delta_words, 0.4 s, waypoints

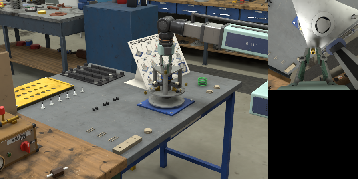R 142 581 1740, 0 100 0, 99 0 17, 20. Base. Camera 795, -1 36 93, 100 2 0

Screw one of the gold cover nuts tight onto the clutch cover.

R right 0 close 20 B500500500
